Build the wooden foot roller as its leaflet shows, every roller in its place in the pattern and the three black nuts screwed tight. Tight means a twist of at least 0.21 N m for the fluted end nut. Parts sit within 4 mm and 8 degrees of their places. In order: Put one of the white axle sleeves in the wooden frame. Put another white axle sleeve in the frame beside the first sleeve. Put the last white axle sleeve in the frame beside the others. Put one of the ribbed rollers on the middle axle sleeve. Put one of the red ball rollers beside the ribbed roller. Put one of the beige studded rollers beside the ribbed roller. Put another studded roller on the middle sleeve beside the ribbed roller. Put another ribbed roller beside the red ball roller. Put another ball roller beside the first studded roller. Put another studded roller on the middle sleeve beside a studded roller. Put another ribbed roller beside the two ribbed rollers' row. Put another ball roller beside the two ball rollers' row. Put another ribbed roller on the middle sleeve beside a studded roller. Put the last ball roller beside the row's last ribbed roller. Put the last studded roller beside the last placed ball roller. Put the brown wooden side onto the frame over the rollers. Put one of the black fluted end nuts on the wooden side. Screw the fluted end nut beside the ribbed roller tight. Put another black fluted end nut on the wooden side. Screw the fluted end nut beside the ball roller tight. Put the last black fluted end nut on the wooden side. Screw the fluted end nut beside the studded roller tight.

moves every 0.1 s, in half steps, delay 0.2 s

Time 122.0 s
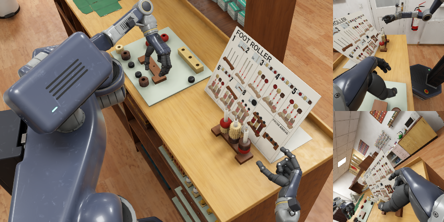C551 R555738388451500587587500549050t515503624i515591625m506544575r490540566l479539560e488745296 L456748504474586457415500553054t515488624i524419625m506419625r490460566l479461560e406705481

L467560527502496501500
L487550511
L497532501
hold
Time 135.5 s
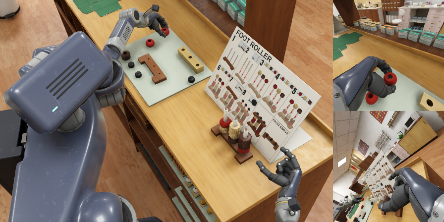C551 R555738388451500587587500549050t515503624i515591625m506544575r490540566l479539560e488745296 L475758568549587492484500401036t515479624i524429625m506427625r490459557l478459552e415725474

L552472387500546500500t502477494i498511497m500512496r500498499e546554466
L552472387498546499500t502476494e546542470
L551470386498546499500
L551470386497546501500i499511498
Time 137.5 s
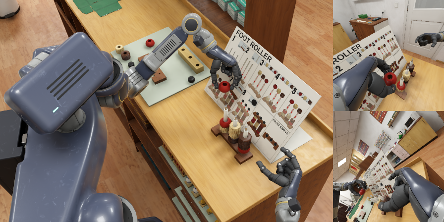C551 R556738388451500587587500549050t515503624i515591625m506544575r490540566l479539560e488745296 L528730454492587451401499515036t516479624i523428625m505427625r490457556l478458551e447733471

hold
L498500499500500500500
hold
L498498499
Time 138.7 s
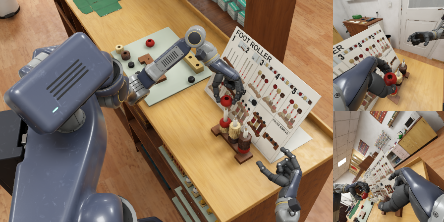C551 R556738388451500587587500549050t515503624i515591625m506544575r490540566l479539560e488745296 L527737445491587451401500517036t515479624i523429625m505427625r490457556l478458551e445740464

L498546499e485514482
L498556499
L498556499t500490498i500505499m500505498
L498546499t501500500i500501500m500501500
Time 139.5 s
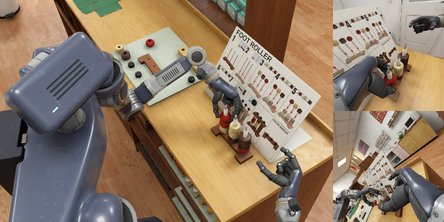C551 R556738388451500587587500549050t515503624i515591625m506544575r490540566l479539560e488745296 L527757445491587451401500517040t515481624i524427626m505426626r490457556l478458551e440746455

Li500498500m501500500r500501501l500501501
Li500499500r500500503
Lr500502506l501502505
L498490499r500501503l501501503
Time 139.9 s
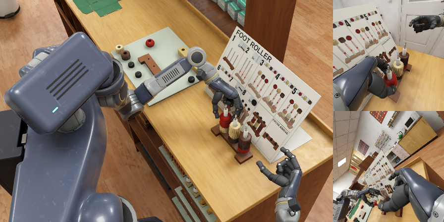C551 R556738388451500587587500549050t515503624i515591625m506544575r490540566l479539560e488745296 L527757445491587451401500517043t515482624i524424626m506424625r490457558l478459552e440746455

L497474501r500503504l501501506
L496450500r500502504
L496426498l500501504
L498414499
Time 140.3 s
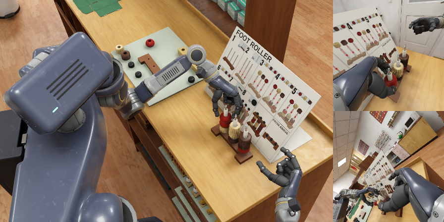C551 R556738388451500587587500549050t515503624i515591625m506544575r490540566l479539560e488745296 L527749445491587451401500517043t515482624i524424626m506424625r490461564l479461558e441744458

L498414499r500499501e524462547
L496426498r500499501e520464543
L496446498
L496468498r500500501
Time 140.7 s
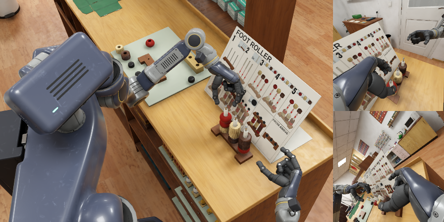C551 R556738388451500587587500549050t515503624i515591625m506544575r490540566l479539560e488745296 L527734445491587451401500517043t515482624i524424626m506424625r490460565l478461559e446737467

L498486499
hold
hold
hold
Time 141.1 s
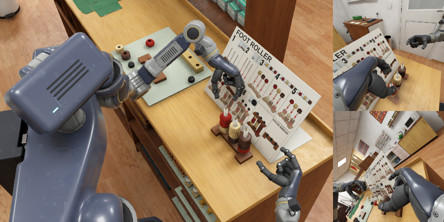C551 R556738388451500587587500549050t515503624i515591625m506544575r490540566l479539560e488745296 L527730445491587451401500517043t515482624i524424626m506424625r490460566l478461559e447735469

hold
hold
L496500498
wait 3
R497498496
R499498493 B500500503
R500500488502502501500 B500500506
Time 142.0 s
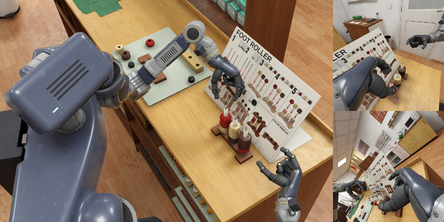C551 R556738388451500587587500549050t515503624i515591625m506544575r490540566l479539560e488745296 L527730445491587451401500517043t515482624i524424626m506424625r490460566l478461559e447735469

R501500482502504501500 B500500508
R501498478501504498500 B500500511
R501498473501506498500 B500500514
R502498467500506500500 B500500516
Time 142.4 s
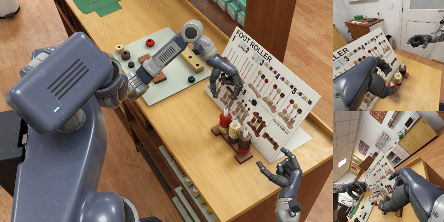C551 R556738388451500587587500549050t515503624i515591625m506544575r490540566l479539560e488746296 L525730447492587451401500515043t515482624i524424626m506424625r490460566l478461559e444735469

R501498464500506500500 B500500517
R503500461500508500500 B500500519
R504500459500508500500 L498500499 B500500521
R505498457500508500500 B500500522
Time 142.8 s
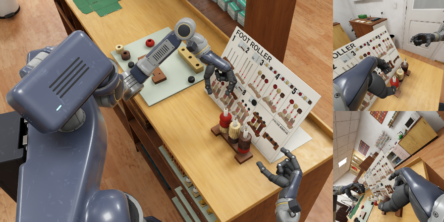C551 R556738387452500587587500548050t515503624i515591625m506544575r490540566l479539560e487747298 L519730453495587450400500509043t515482624i524424626m506424625r490460566l478461559e439735470

R503498456500510500500e481504485 B500500523
R502498455500510500500 B500500523
R503498456500508500500 B500500523
R503498456500508500500 B500500522
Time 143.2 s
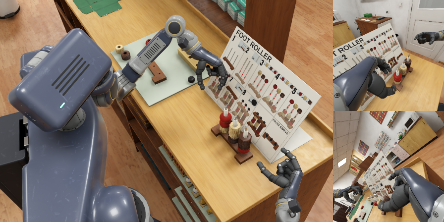C551 R556738387452500588588500548050t515503624i515591625m506544575r490540566l479539560e486749299 L513730460499587450400500502043t515482624i524424626m506424625r490460566l478461559e431735471

R504498459500508500500 B500500521
R503500461500508500500 B500500520
R502500462501508498500 B500500519
R502498467501506498500 B500500518
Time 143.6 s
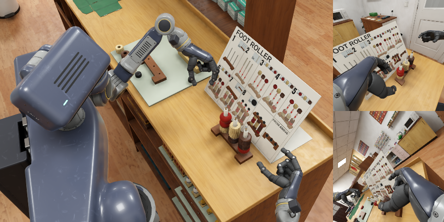C551 R556738387452500588588500548050t515503624i515591625m506544575r490540566l479539560e485750302 L507730465502587450400500495043t515482624i524424626m506424625r490460566l478461559e424735471

R502498471500506500500 B500500515
R503498474 B500500513
R501498478500502500500 B500500510
R501500485500502500500 B500500508
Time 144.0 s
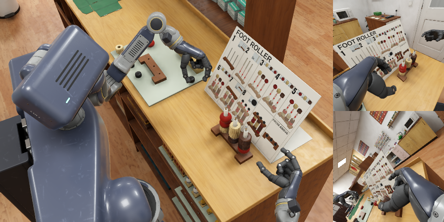C551 R556738387451500587587500549050t515503624i515591625m506544575r490540566l479539560e485751304 L502730469504587450400500491043t515482624i524424626m506424625r490460566l478461559e419735471

R500500491500502500500 B500500505
hold
hold
hold
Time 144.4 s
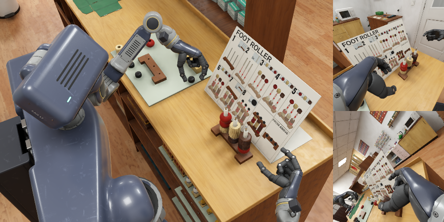C551 R556738387451500587587500549050t515503624i515591625m506544575r490540566l479539560e485752305 L501730470505587450401500490043t515482624i524424626m506424625r490460566l478461559e417735471

L488498509502498501500t500502500i500498500m500498500
L475500525502494501500
L457506545504490500500
L441516561506488501500
L428520577505486503500
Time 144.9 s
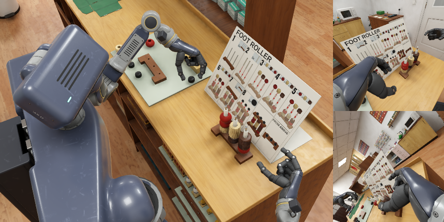C551 R556738387451500587587500549050t515503624i515591625m506544575r490540566l479539560e485752305 L496731475506587452401499485046t515484624i524422626m506422625r490460566l478461559e414736470

L423524583507484504500e457500490
L421526587507482504500e456496492
L419524586507482504500e463494493
L419524586510482503500e469494494
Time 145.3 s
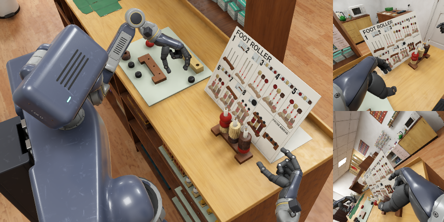C551 R556738387451500587587500549050t515503624i515591625m506544575r490540566l479539560e485752305 L480736493510590457404498473047t515484624i524422626m506422625r490460566l478461559e405736467

L422524585510484503500e471490498
L422524585507484504500e473486504
L421524587507482504500e474484506
L421524587510482503500e477482508
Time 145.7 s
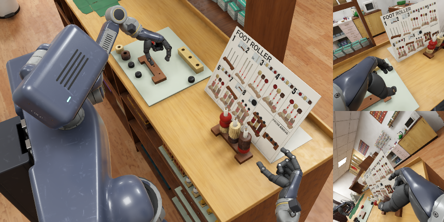C551 R556738387451500587587500549050t515503624i515591625m506544575r490540566l479539560e485751305 L465741510513592463407498463047t515484624i524422626m506422625r490460566l478461559e398734466

L422524585510482503500e481480510
L422524585509482505500e483476514
L422524585509482505500e485472519
L422524585510482503500e488470523
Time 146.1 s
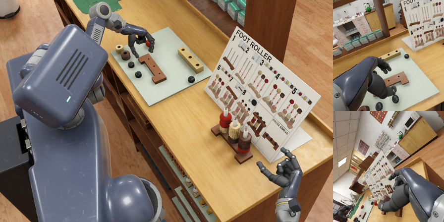C551 R556738387451500587587500549050t515503624i515591625m506544575r490540566l479539560e485751305 L447747530515594470413498450047t515484624i524422626m506422625r490460566l478461559e394730469

L424524581508482502500e491466525
L433526573508484502500
L447530560507488504500
L467532535505494503500
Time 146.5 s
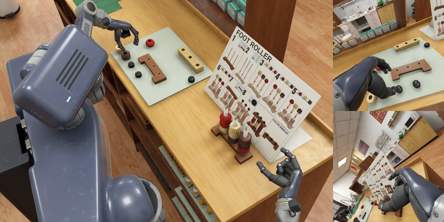C551 R556738388451500587587500549050t515503624i515591625m506544575r490540566l479539560e485751305 L431753548517596477421499439047t515484624i524422626m506422625r490460566l478461559e392723474

L486530513
L497520501502498501500
hold
hold
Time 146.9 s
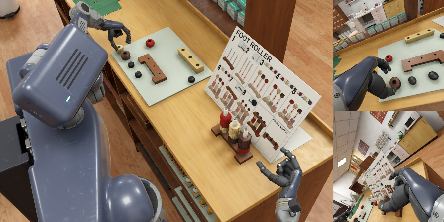C551 R556738388451500587587500549050t515503624i515591625m506544575r490540566l479539560e485751305 L424760555517597480423500436047t515484624i524422626m506422625r490460566l478461559e393721475

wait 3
L499496497
hold
L499496497
hold
hold
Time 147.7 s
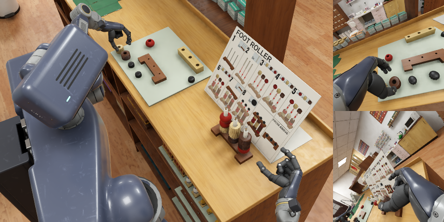C551 R556738388451500587587500549050t515503624i515591625m506544575r490540566l479539560e485751305 L424760555516597480424500436047t515484624i524422626m506422625r490460566l478461559e393721475

L502514496
L504532497
L504542497
L501542498501500498500t500495500i500505500m500505500
L499536497
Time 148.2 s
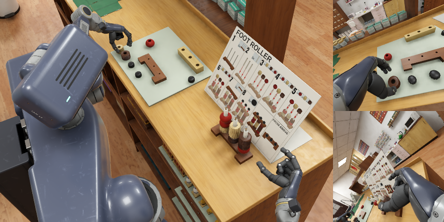C551 R556738387451500587587500549050t515503624i515591625m506544575r490540566l479539560e485751305 L425766555516597480423500436047t515484624i524422626m506422625r490460566l478461559e394723475

L499526497t500495500i500506500m500505500
L499514497t499500500i500501500m500501500
Lt501488498i499506499m500506498r500500499l501500499
Lt502475493i499512497m499512496r500500497l501500497
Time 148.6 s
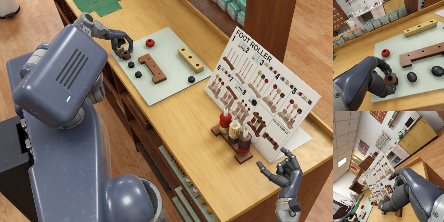C551 R556738388451500587587500549050t515503624i515591625m506544575r490540566l479539560e485751305 L425772555517596480423500436038t515480624i524427626m506427626r490460566l478461559e396724475

Lt503468490i498516496m499515495
Lt502472491i499514496m500513495r500500497l501500497
Lt502474492i498515496m500514495r500500497l501499497
L499494497t502477494i499513497m500512497r500500497
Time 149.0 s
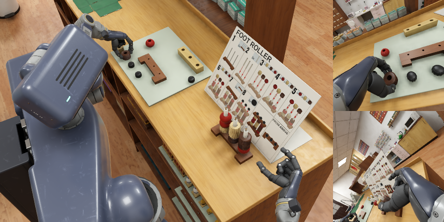C551 R556738388451500587587500549050t515503624i515591625m506544575r490540566l479539560e485751305 L425772555517597480424500436034t515477624i524428625m506428625r490460563l479461556e396724475

L499478497t501479495i498511498m500511497r500500497l500500498
L500458496t501481496i499510498m500509498r500500497l500500498
L512436482500504500500t501484496i499509498m500508498e484496496
L530426462499510502500t501486497i499507498m500507498r500499498l500499498
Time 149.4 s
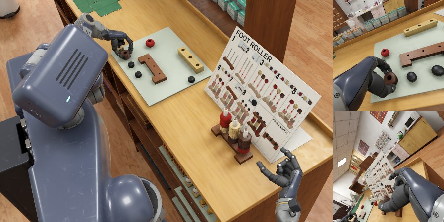C551 R556738388451500587587500549050t515503624i515591625m506544575r490540566l479539560e485751305 L425768555517597480423500436035t515478624i524429625m506428625r490460559l479461553e395724474

L555440437499520502500t501488497m500506498
L575460418500526500500t501488498i499506499l500499499
L586468410500528500500t501486497i499507499m500507498r499499499l500499499
L586470408498530499500t502483496i499508499m500508498e512526482
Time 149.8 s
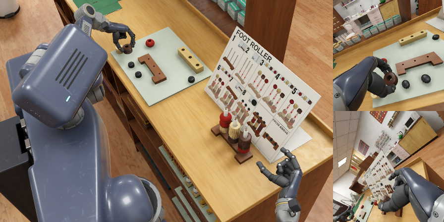C551 R556738387451500587587500549050t515503624i515591625m506544575r490540566l479539560e485751305 L434757546514597479417499444035t515479624i524429625m506428625r491460557l479460552e394728470

L585470407498530499500t502482496i499509498r499499499e511520488
L585470407498528499500r500498499e518518492
L585468407498528499500t501483496e524514497
L585468407498530499500e527510501
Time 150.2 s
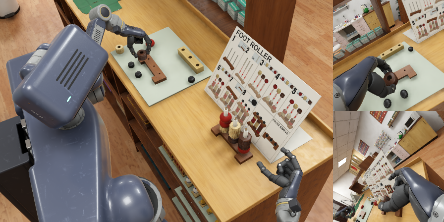C551 R556738388451500587587500549050t515503624i515591625m506544575r490540566l479539560e485752305 L453750526509597477407499463035t515478624i524429625m506428625r490459556l478459551e397733467

L585470407498530499500e530506507
L584470409498528499500e533502511
L584470409498528499500e537498516
L584470409499528497500t501484497i499508499e541494520
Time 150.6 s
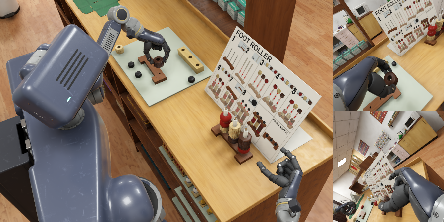C551 R556738387451500587587500549050t515503624i515591625m506544575r490540566l479539560e485752305 L474743504503597475401499486035t515478624i524429625m506428625r490457556l478459551e403735468

L584470409501528498500
L584468409500528500500
L584468409498528499500t501485497i498507498m500507498
L584470409498528499500t501486497m500506498
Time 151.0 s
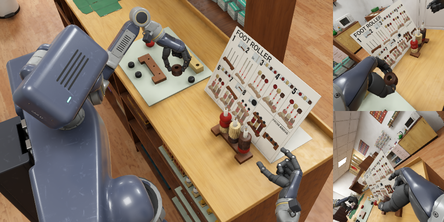C551 R556738387451500587587500549050t515503624i515591625m506544575r490540566l479539560e485752305 L490737487498597475400499505035t515478624i524429626m506428625r490457556l478459551e413732473

L582470408500528500500t501488497i499506498e572470523
L582470408501528498500e577464522
L584470409499528497500t501485497i499507499m500507498e585462515
L582470408498528499500t502481496i499509499m500508498
